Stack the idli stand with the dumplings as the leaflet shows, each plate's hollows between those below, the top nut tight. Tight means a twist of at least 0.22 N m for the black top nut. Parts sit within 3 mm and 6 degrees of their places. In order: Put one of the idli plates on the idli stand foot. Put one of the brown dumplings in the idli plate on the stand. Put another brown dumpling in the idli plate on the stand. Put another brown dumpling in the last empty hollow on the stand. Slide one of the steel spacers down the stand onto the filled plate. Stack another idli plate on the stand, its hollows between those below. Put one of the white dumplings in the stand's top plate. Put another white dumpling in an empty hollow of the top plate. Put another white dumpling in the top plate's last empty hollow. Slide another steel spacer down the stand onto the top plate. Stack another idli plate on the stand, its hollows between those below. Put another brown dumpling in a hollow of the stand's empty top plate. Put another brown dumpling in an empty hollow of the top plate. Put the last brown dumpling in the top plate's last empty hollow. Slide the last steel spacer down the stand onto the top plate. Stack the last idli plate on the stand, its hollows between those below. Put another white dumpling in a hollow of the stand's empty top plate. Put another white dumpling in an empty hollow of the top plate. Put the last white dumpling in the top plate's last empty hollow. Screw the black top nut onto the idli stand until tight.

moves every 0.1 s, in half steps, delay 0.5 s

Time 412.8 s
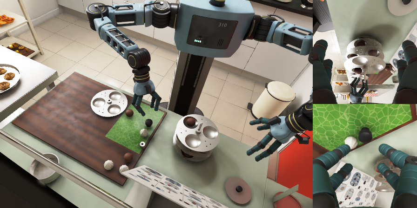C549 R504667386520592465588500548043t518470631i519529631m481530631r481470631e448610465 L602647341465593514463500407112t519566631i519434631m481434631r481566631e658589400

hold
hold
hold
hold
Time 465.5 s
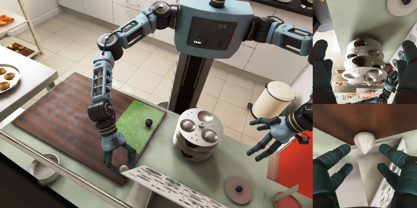C549 R487681326539571441583500555043t519470631i519530631m481530631r481470631e464627434 L602647341465593514463500407112t519566631i519434631m481434631r481566631e658590401

Rt500498500i500501500m500496500r500504500
Rt500503499i500495499m500497499r500503499
hold
R501498502m500498499
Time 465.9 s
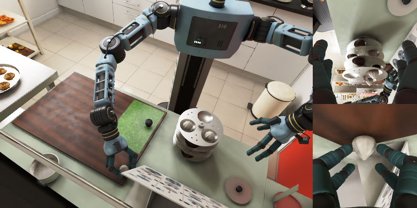C549 R488683325539571441583500555034t519474631i519525631m481525631r481475631e466628433 L602647341465593514463500407112t519566631i519434631m481434631r481566631e658590401

R501482502r500501500
R502452503
R517420515500498500500
R542394534500492500500
R574392557500486500500
R598402574500484500500
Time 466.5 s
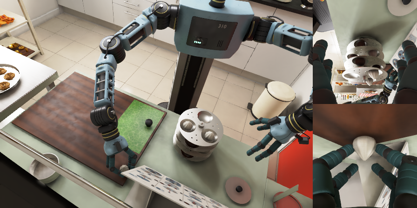C549 R488683325539571441583500555031t519477631i519523631m481519630r481481630e466628433 L602647341465593514463500407112t519566631i519434631m481434631r481566631e658590401

R613418586502484499500
R619428592502482499500
R620430593501482497500
R622430594501482497500e490472514
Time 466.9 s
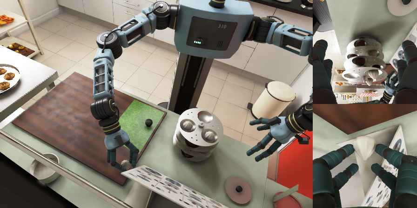C549 R491672327539571441583500556030t519477631i519523631m481519630r481481630e462623435 L602647341465593514463500407112t519566631i519434631m481434631r481566631e658590401

R622430594502482499500
R622432594502482499500
R622434594502482499500
R621432592502482499500
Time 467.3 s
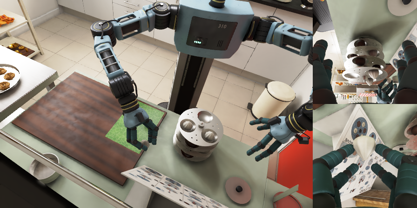C549 R509656341544571445578501563030t519477631i519523631m481519630r481481630e456616442 L602647341465593514463500407112t519566631i519434631m481434631r481566631e658590401

R621430592500482500500
R623430591500482500500e532468450 Le494502499
R613446554500484500500e544468437
R597474493502488499500
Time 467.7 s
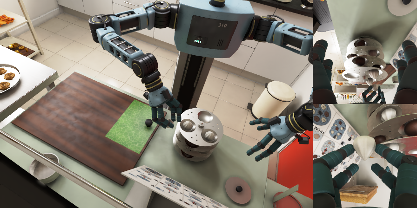C549 R530644357549571450571501570030t519477631i519523631m481519630r481481630e455611444 L602647341465593514463500407112t519566631i519434631m481434631r481566631e658589400

R567520453
R536574450
R513598470
R502590492
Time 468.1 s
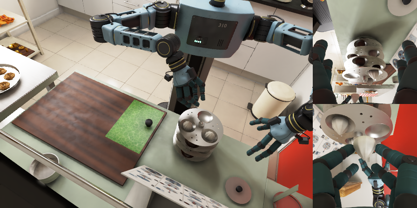C549 R554631375554571455563501578030t519477631i519523631m481519630r481481630e460605435 L602647341465593514463500407112t519566631i519434631m481434631r481566631e658589401

R498560501
R499530503
hold
hold
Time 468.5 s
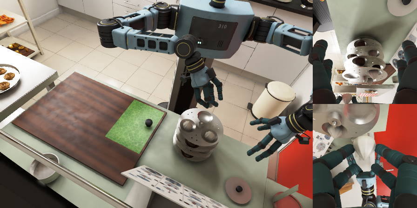C549 R565634369556571458560500580030t519477631i519523631m481519630r481481630e467607427 L602647341465593514463500407112t519566631i519434631m481434631r481566631e658589401

hold
hold
R499500503
R498504501t500502500
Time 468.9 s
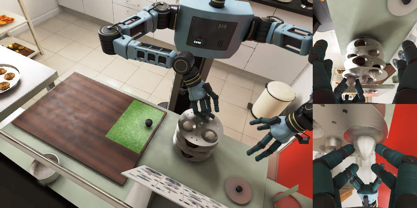C549 R565646368557571458560500580030t519477631i519523631m481519630r481481630e467612427 L602647341465593514463500407112t519566631i519434631m481434631r481566631e658589401

R497506502t500501500i500499500
R497506502t500499500i500501500m500501500r500499500
Rt500497500i500504500m500504500r500496500
Rt500496500i500504500m500505500r500495500
Rm500505500r500495500
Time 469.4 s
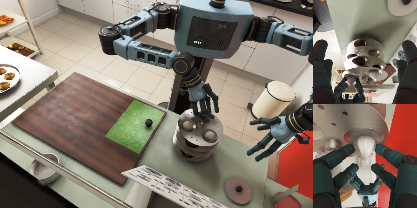C549 R565647368557571458560500580030t519477631i519523631m481519630r481481630e467613427 L602647341465593514463500407112t519566631i519434631m481434631r481566631e658589401

Rm500505501r500495501
Rm500504501
R499494503t500501500i500498500m500501501r500500501
R501468504i500499499m500501500r500499500
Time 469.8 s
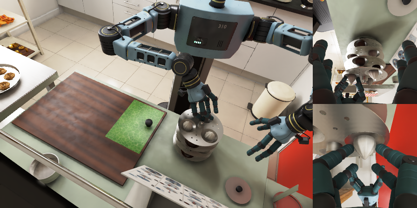C549 R565648368557571458560500580033t519475631i519525631m481520630r481479630e467613428 L602647341465593514463500407112t519566631i519434631m481434631r481566631e658589401

R502440511501494502500i500499500
R507420539504470509500
R512420572511440519500
R509446604511418527500
